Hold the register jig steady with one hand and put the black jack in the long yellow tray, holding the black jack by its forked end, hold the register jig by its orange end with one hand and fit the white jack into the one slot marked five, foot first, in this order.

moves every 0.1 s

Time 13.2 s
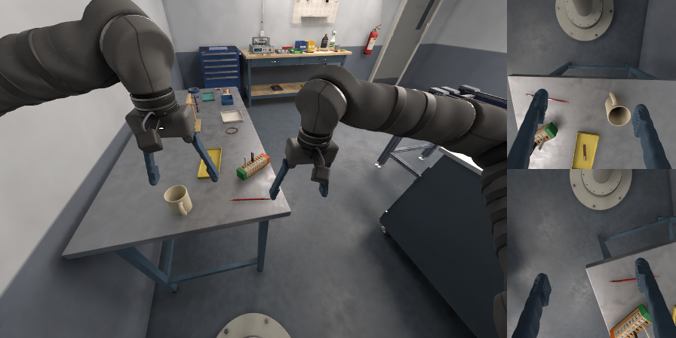C543 R532597323500600500400500493124e613546307 L461579319500600500400500492124e382531299

R500500500500500500460 L500500500500500500460
R500501503500504500460 L501501503500498499460
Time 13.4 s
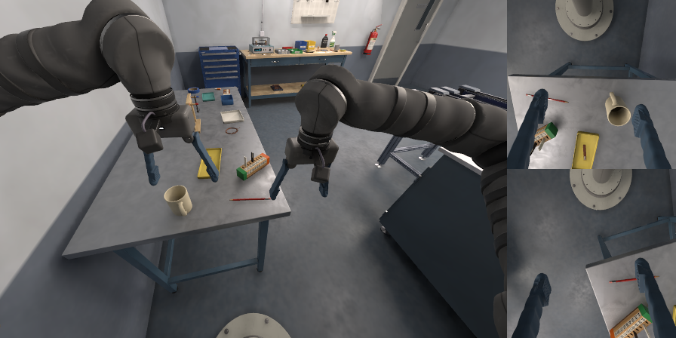C543 R532597323500600500400500493123e613546307 L461579319500600500400500492124e382531299

R499502508501510501460 L503502507499495497460
R498504517501519502460 L507505515498490495500
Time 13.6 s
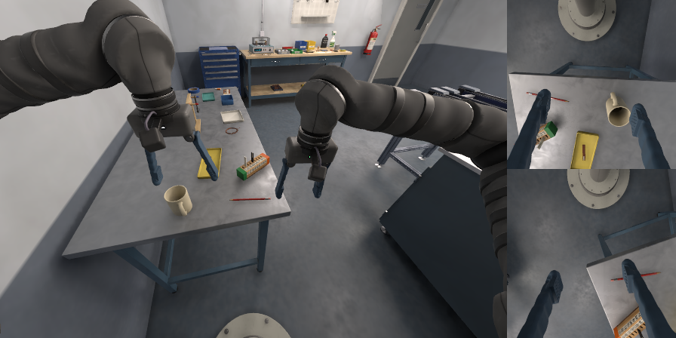C543 R532597324499600500400499500077e613547307 L461579321502600499401502489106e382532300

R497506525502528503481 L510507522497486492460
R497508530502535504500 L513509528496483490460
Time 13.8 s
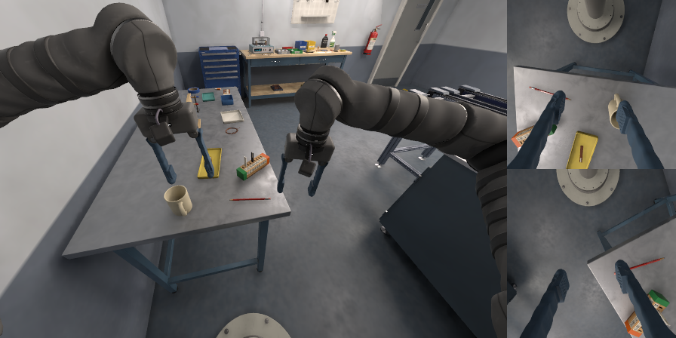C543 R531599329498600502402497518070e612548308 L463580325507600497402506480072e382534301

R497509532502538504500 L514509530496481489468
R497509533502538504500 L514509531496480489500
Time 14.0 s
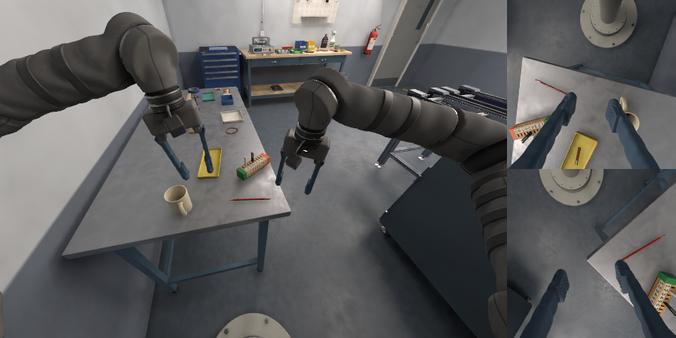C543 R531600334496600503409495541070e612551308 L466582330514599496406512468045e382538302

R497509533502538505500e495520505 L515509530497480489500
R496509533502538505500 L514510530497480489500
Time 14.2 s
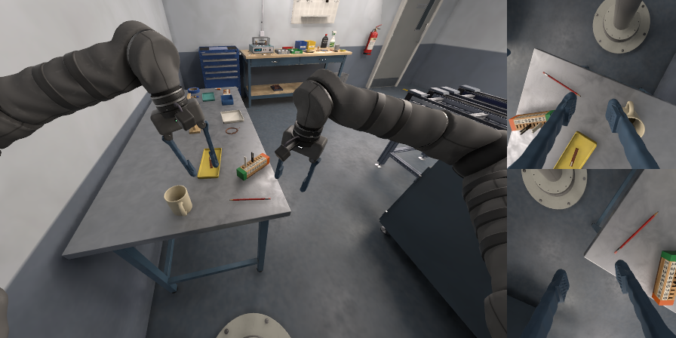C543 R530602340494600505421492561070e611554309 L468584336521598495412517457045e382541303

R496510533501538506500 L514510530497480489500
R496510533501538506500 L514510531497480489500
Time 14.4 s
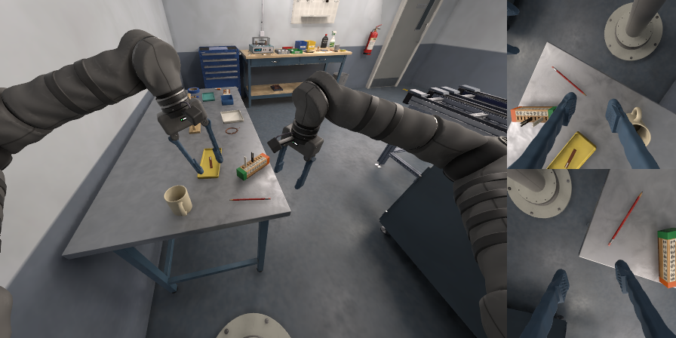C543 R529603346492599507438490577070e610557310 L471585341527596496419521446045e383545305

R496510533501538507500 L514510531497480489500
R497510533501538507500 L514511531496480489500
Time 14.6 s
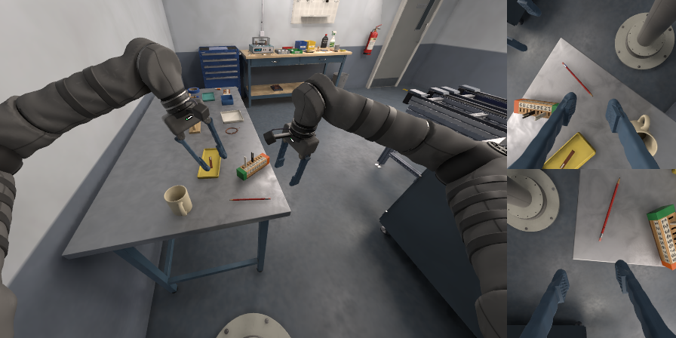C543 R529605352490599509458487590070e608560311 L474587346534594498427525436045e383549306

R496510532500538507500e491523504 L514511531496480489500
R496511532499538507500 L514511531497480489500
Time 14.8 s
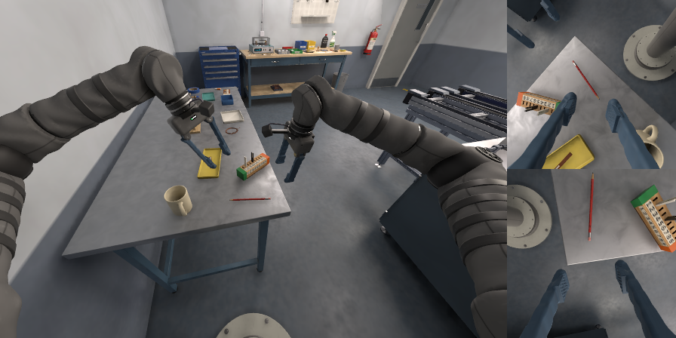C543 R528607358488599511480486597070e607564312 L476589352540592499438527427045e384553307

R496511532499538508500 L514511531497480489500
R496511532499538509500 L513511531497480489500
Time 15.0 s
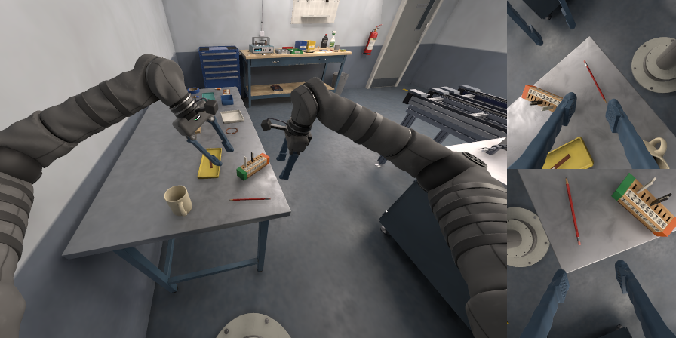C543 R527609363486598513504487599070e605568313 L478591357546589503449529419045e385557307

R497511532498538509500 L513511531497480489500
R496511532498538509500 L514512531497480489500
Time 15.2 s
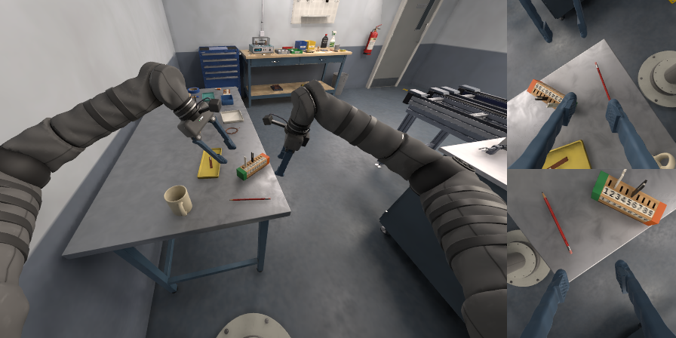C543 R527611369484598515528490596070e603571313 L481593363551586507461530413045e385560308

R496511532498537509500e488514504 L514512530497480489500
R496512532498537510500e488512503 L513513530496480489500
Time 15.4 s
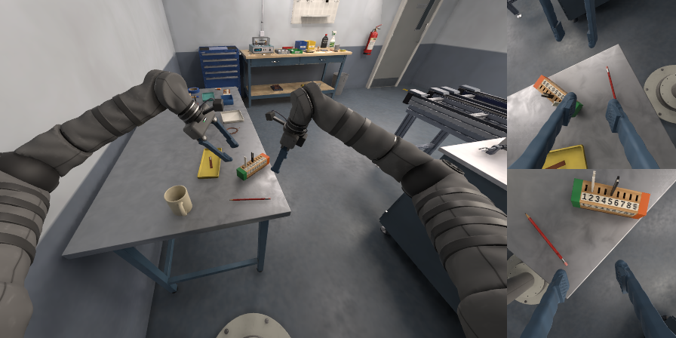C543 R526613375483597517549493587070e600574314 L483595368555583511474530408045e386564309

R496513532497537510500e489508503 L513512530496480489500
R496513532496537511500e488510503 L513513530497480489500
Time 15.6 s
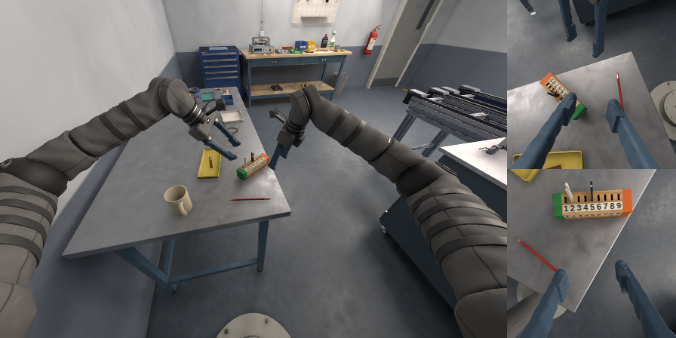C543 R525615381481596519568499573070e598576315 L486598373559579516487528405045e388568309

R495513532496537511500e487508504 L513513530497480489500
R496513531496537511500e487509503 L512514530497480489500
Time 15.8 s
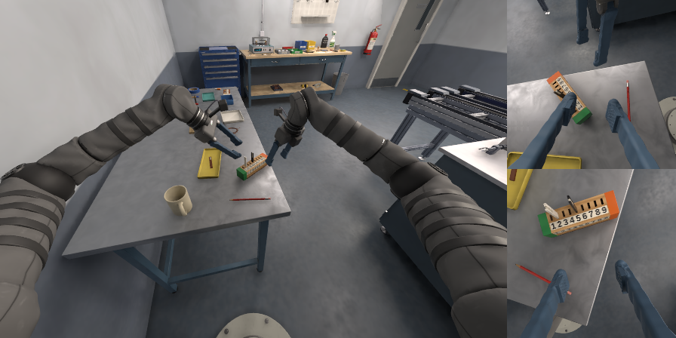C543 R525617386479596521582506556070e596577315 L488600379562576521501526404045e389572309

R495513531496537511500e486510503 L512514530497480489500
R495514531496537512500e486508503 L512515529497480489500
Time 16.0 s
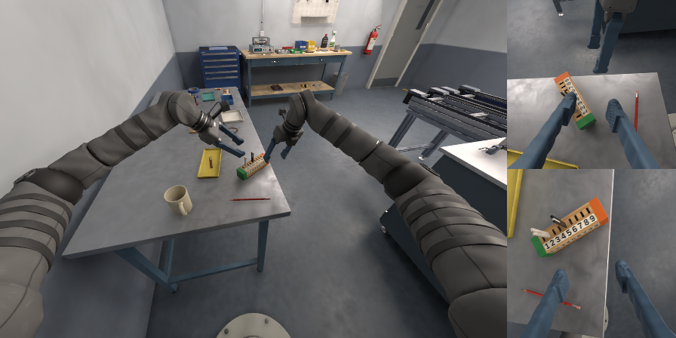C543 R524620392477595523592514536070e593578316 L490603384563572527514524404045e391576310

R495515531495536512500 L512516529497480489500
R495516530495536513500e485508503 L512517529496480489500
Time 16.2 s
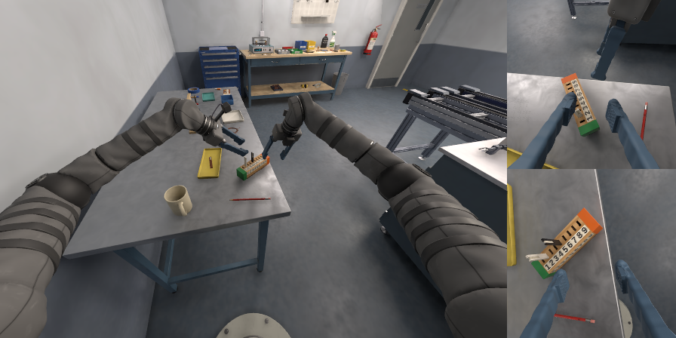C543 R523622397475594525597522514070e590580317 L492605389565569533527520406045e392580310

R495516529494536513500e483509503 L512518528496480489500
R495517529494536514500e482510503 L511518528496480489500
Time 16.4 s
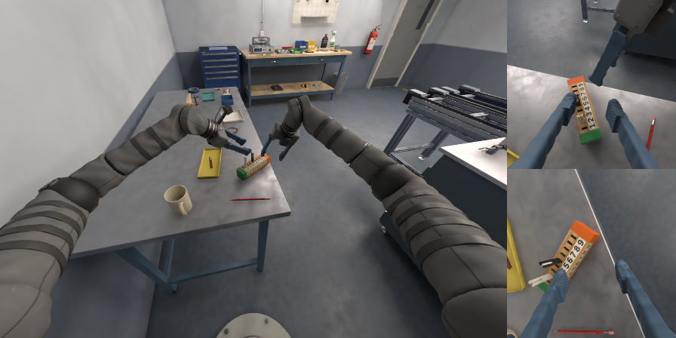C543 R522625402473593526595530492070e587581317 L494608394565566539539515409045e395584310

R494517528494536514500e479511503 L511519527497480489500
R494519528493535514500e480508503 L511520526497480490500
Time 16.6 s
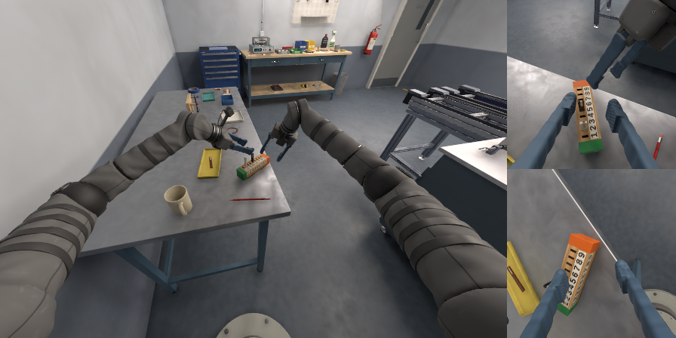C543 R521628407471592528588537470070e583583318 L496612399564562545551510414045e398588310

R494520526493535514500 L510522524497480490500
R495519523494531513500 L509520520497482491500
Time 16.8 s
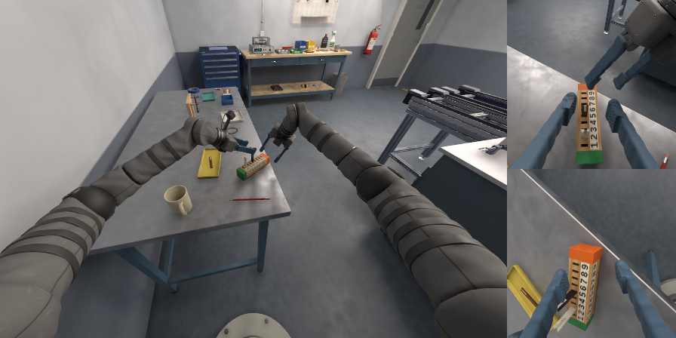C543 R520632412470590530576542451070e579584319 L498616403562560551561505421045e401592311

R495516517495525511500 L506517516498485492500
R497510511497516507500 L504510510499491495500
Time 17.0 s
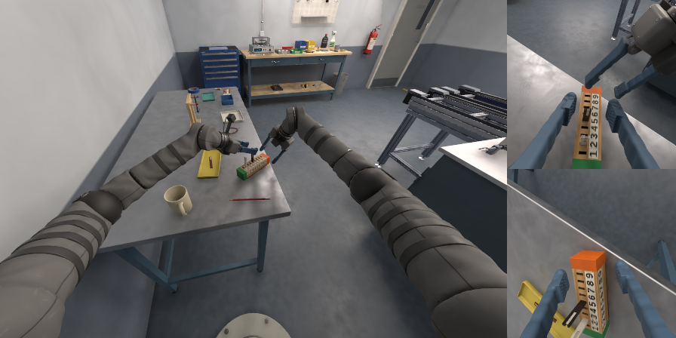C543 R519635415468589532565545439070e576585319 L499619406560558556568501427045e403596310

L502506504500495498500
hold
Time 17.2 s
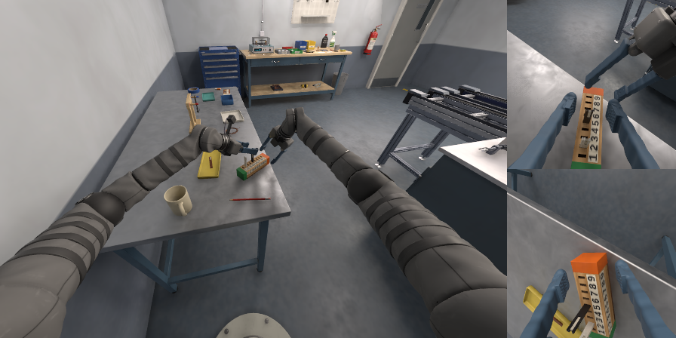C543 R519636415468589532562545436070e574586319 L499619407559557557570500428045e404597310

hold
hold
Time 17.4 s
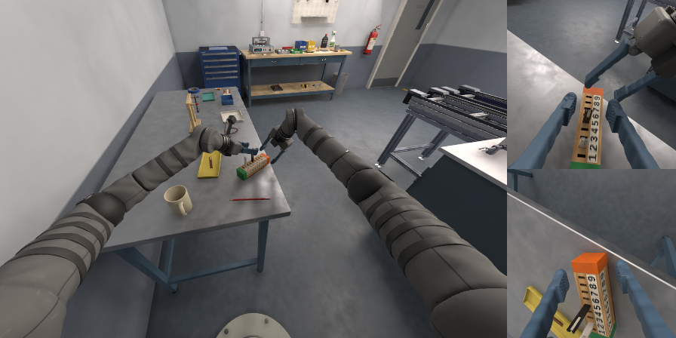C543 R519636415468589532562545436070e574586319 L500619407559557557570500428045e404597310

R499503502 L501502502500500500491
R497506504 L502505503
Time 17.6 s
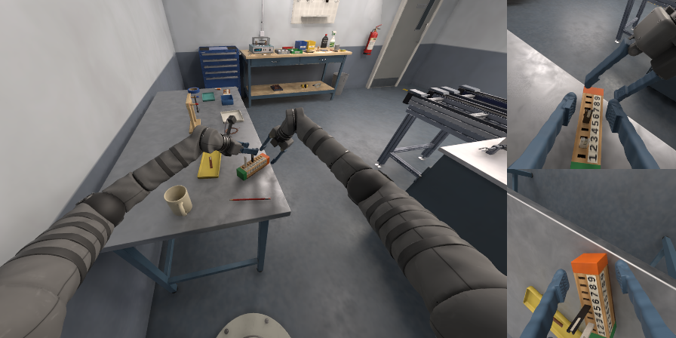C543 R519636416468589533562545436070e574586319 L500620407559557557570500428045e405598310

R494512507 L503511506
R493516508 L503515507
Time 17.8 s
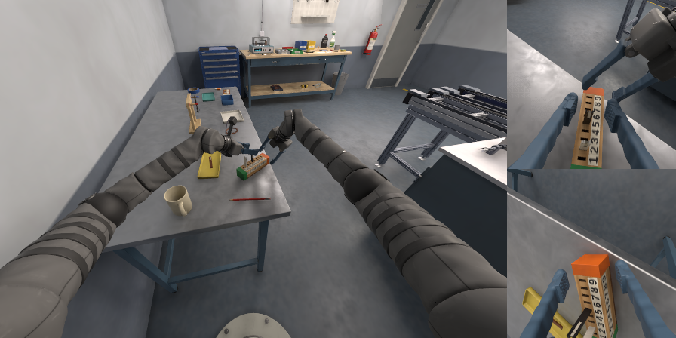C543 R518638417468589532562545436070e572586319 L500622408559557557570500428037e406598310

R492519509 L503518506
R492520509 L504519505
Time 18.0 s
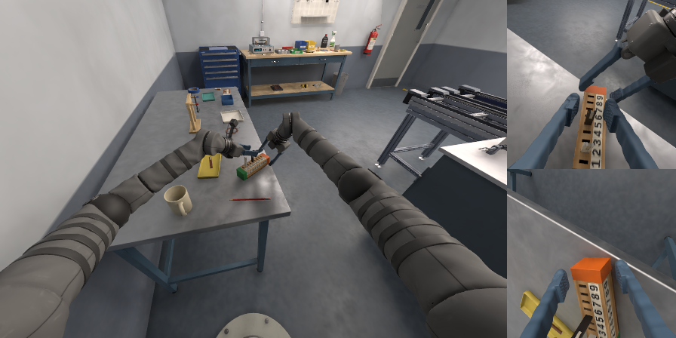C543 R516642419468589532562545436070e568586320 L501625409559557557570500428036e407599310

R493516508 L502516502
R495512505 L501512502
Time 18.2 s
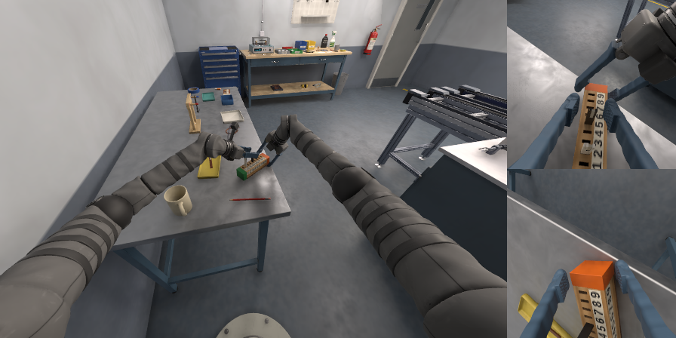C543 R515645420468589532562545436071e564585320 L501628409559557557570500428036e408601310

hold
R499505502
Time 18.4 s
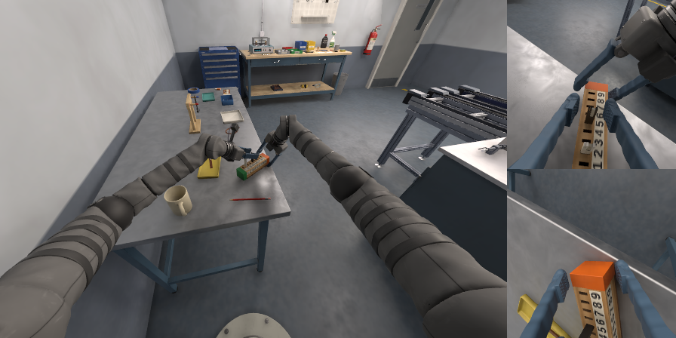C543 R515645420469589532562545436071e563585320 L501629410559557557570500428036e408601310

hold
R499505501501500500485 L500501500500500500464
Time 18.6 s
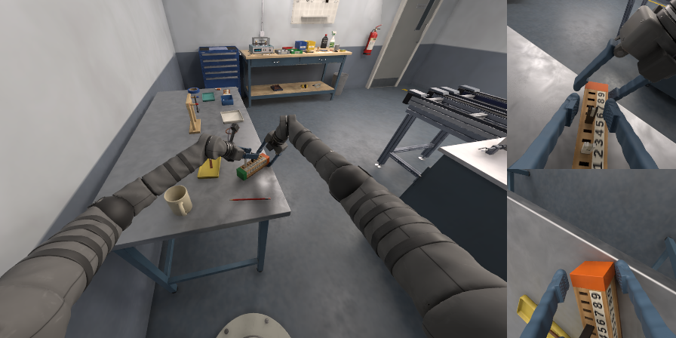C543 R515645420469590532562544436071e562584321 L501629410559557557570500428036e409601310

hold
hold
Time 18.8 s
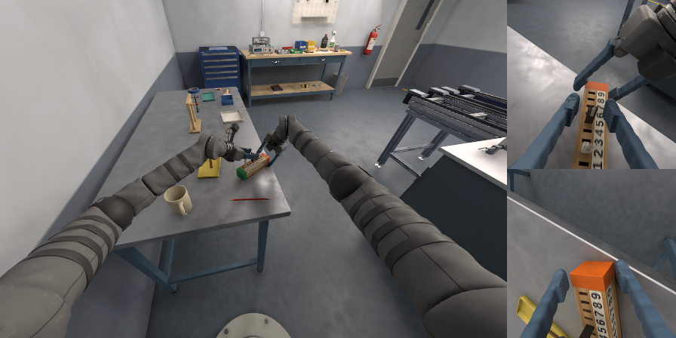C543 R515645420469590532563544436071e562584321 L501629409559557557570500428036e409601310

hold
hold
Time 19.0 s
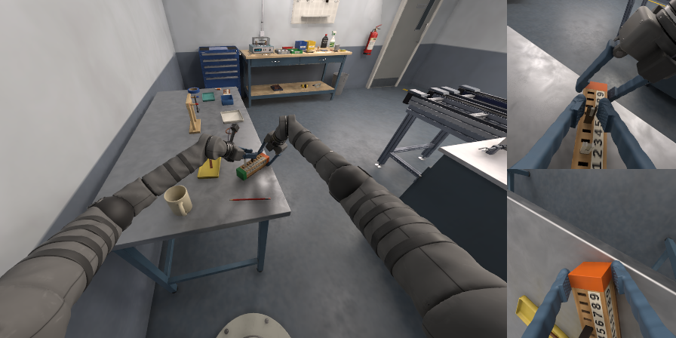C543 R515645420469590532563544436059e562584320 L501629409559557557570500428012e408601310

R499503501501500501495
hold
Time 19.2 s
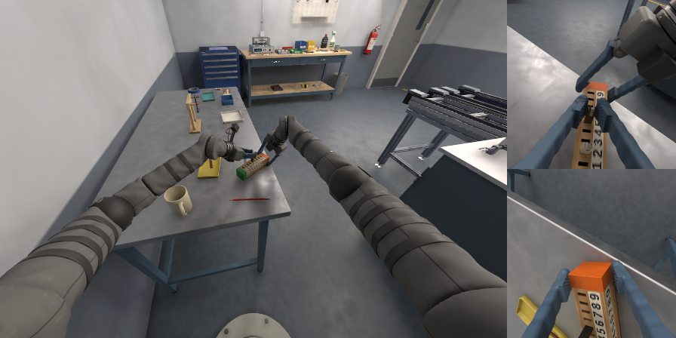C543 R515645420469589532563545436059e562585320 L501629409559557557570500428012e408601310

L500500500
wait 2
L500496500
L500491500
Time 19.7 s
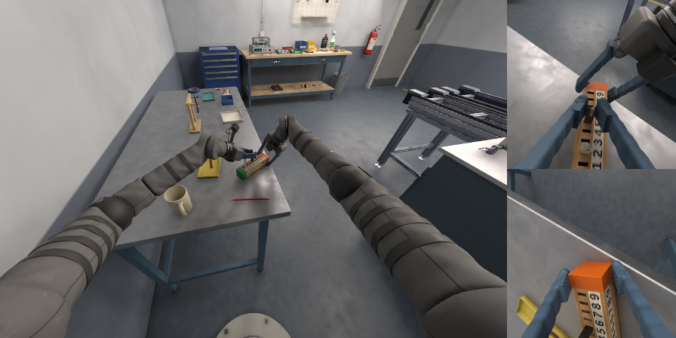C543 R515645420469589532563545436059e562585320 L501629409559557557570500428012e408601310

L500478501
L499468501
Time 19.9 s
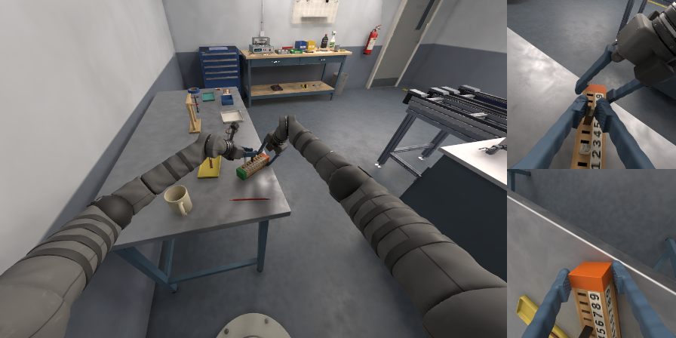C543 R515645420469589532563545436059e562585320 L501626409559557557570500428012e408600310

L497462500500501502500
L494465499500504504500
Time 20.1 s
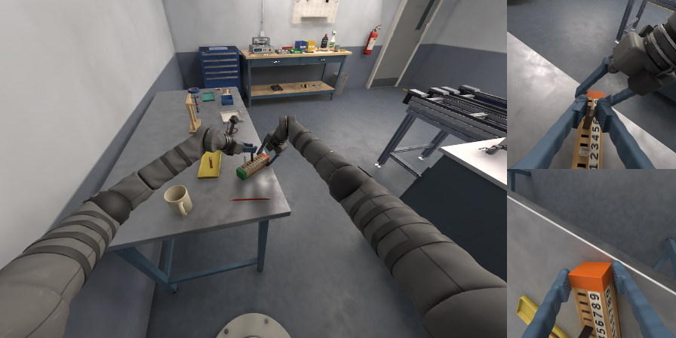C543 R515645420469589532563545436059e562585320 L501619409559557557570500428012e407597312

L489476498501508507500
L484488497502512511500
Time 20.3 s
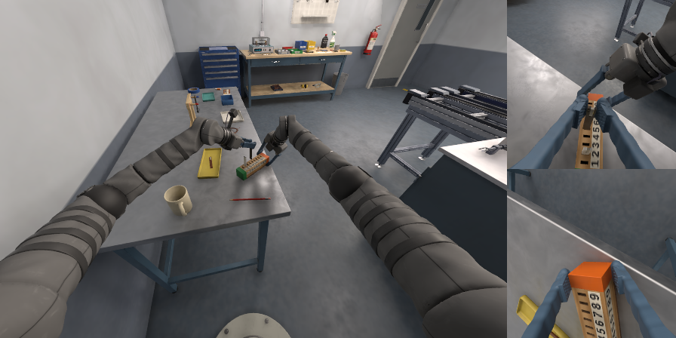C543 R515645420469589532563545436059e562585320 L500614409559559555567503426012e406592313

L479497496503515514500
L477501496503516516500
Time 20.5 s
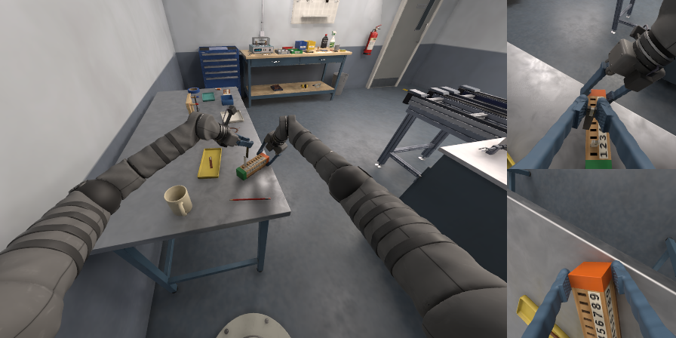C543 R515645420469589532563545436059e562585320 L496613408558563552560510420012e404588314

L477503496503517516500
L477505496503517516500
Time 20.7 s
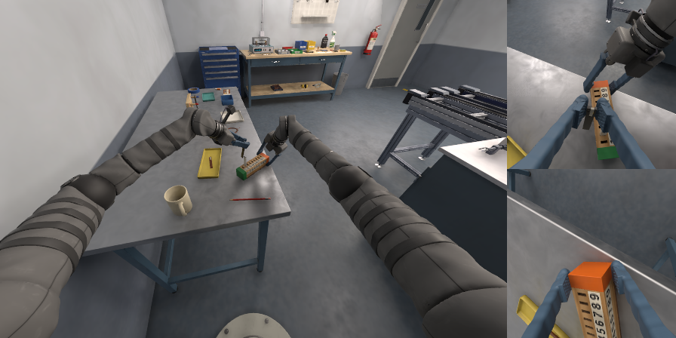C543 R515645420469589532563545436059e562585320 L492613408557567547550517415012e402584314

L478506496503517516500
L478506496503517516500
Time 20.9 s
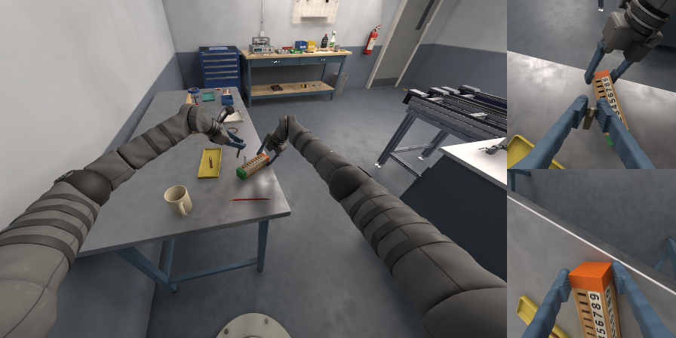C543 R515645420469589532563545436059e562585320 L488614407555572543539523411012e401581315

L478506497503517516500
L477507497502517517500
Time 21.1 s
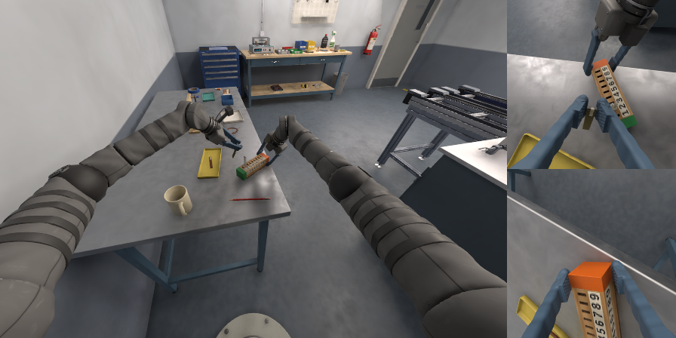C543 R515645420469589532563545436059e562585320 L484615406552576539527529408012e400578315

L477508497503516517500
L478508496503516517500
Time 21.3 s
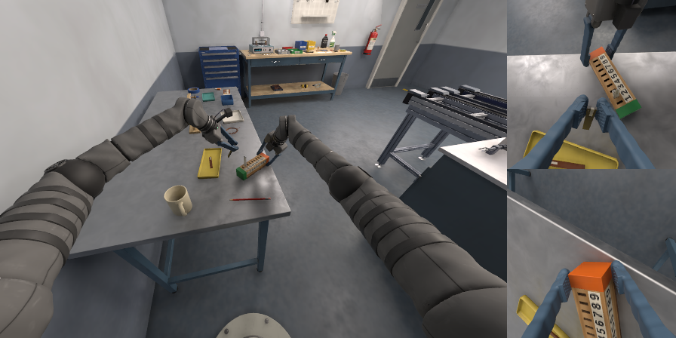C543 R515645420469589532563545436059e562585320 L480617406548581535514532406012e400574316

L477508496503516516500
L478508496503517516500
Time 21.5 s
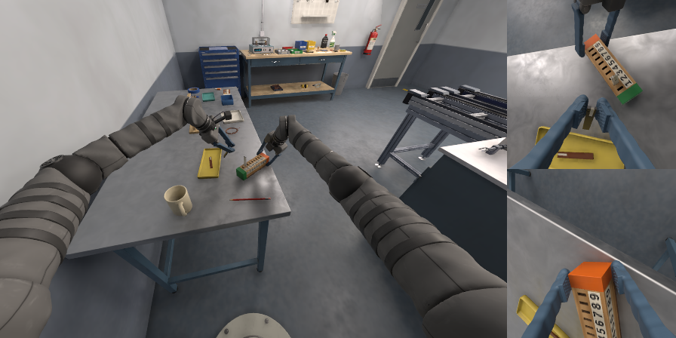C543 R515645420469589532563545436059e562585320 L476618405543584532502535406012e400572316

L478509497503517516500
L478510497503517517500
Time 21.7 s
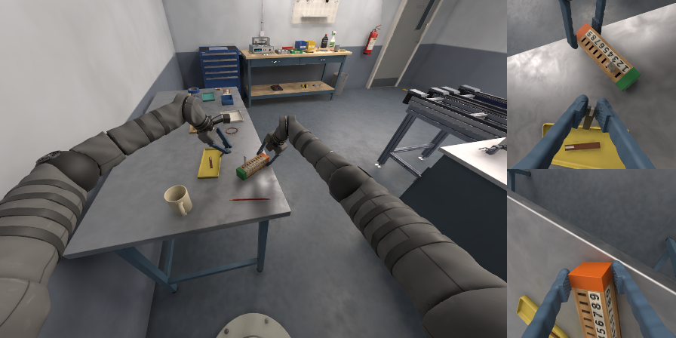C543 R515645420469589532563545436059e562585320 L472619404538587530488537408012e400569316

L478510497503517517500
L479510497503517517500
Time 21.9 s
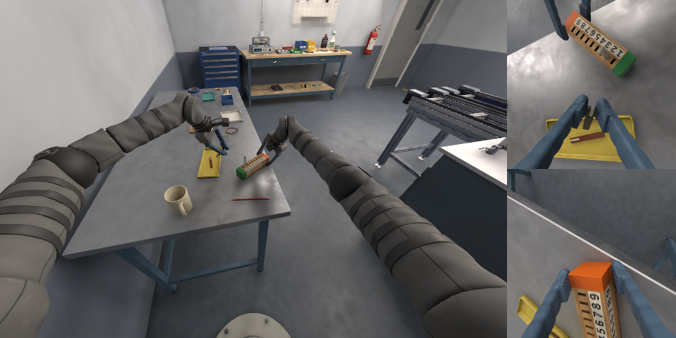C543 R515645420469589532563545436059e562585320 L468621404532590528475537410012e400567317

L479510497503516516500
L479511497503516516500
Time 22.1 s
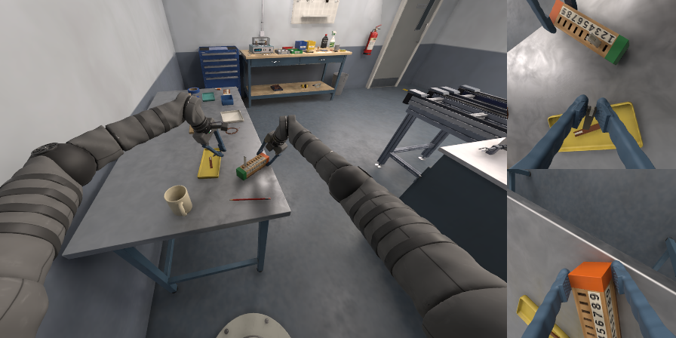C543 R515645420469589532563545436059e562585320 L465623403526593527462535414012e400565317

L478512497503516516500
L479512498503517516500e500496500
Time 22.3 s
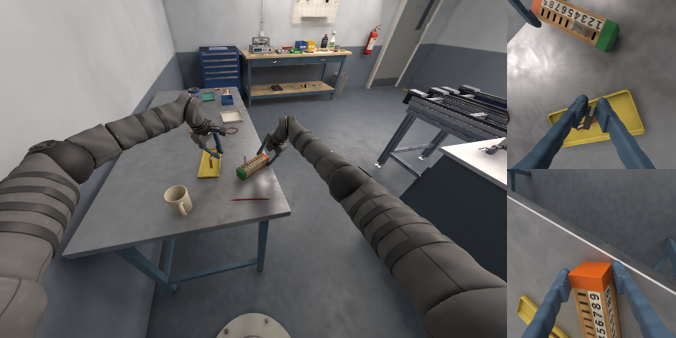C543 R515645420469589532563545436059e562585320 L461625403519594527451533419012e400563317

L480512498503517516500
L481513498503517517500
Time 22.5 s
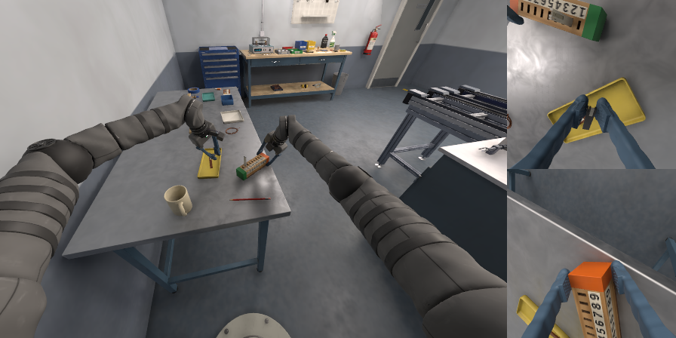C543 R515645420469589532563545436059e562585320 L457627402513595527440529426012e400563317

L481514498503516517500
L482515498503516516500
